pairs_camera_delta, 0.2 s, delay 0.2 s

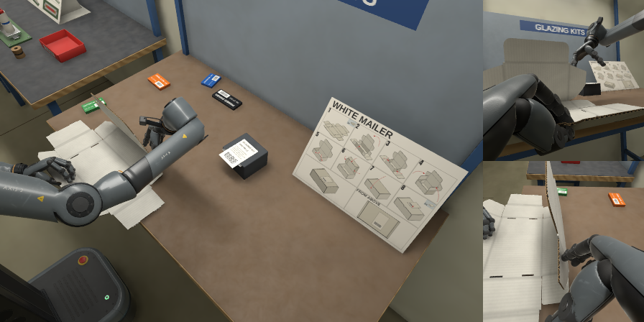R -286 -29 1059, -34 83 45, -35 -55 76, 96, tips 17 -13 122, 29 102 125, 6 107 125, -18 107 121. L -584 65 1125, 80 52 31, -57 82 10, 0, tips 17 -35 122, 24 -48 123, 6 -55 123, -14 -58 118. Base. Camera 1811, 0 -63 -78

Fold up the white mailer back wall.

R: position x=-53 y=+52 z=+22 rotation rx=+7.5 ry=-5.3 rz=-8.0 thumb thumb_x=+0 thumb_y=+0 thumb_z=+0 index index_x=+0 index_y=+3 index_z=-1 middle middle_x=+0 middle_y=+0 middle_z=+0 ring ring_x=+0 ring_y=+0 ring_z=+0 | L: position x=+4 y=-4 z=-1 rotation rx=-5.1 ry=-4.1 rz=+3.3 thumb thumb_x=+6 thumb_y=-30 thumb_z=-13 index index_x=-1 index_y=+16 index_z=-9 middle middle_x=+0 middle_y=+12 middle_z=-7 ring ring_x=+0 ring_y=+2 ring_z=-1 | base forward=+0 left=+0 turn_left=+0.0
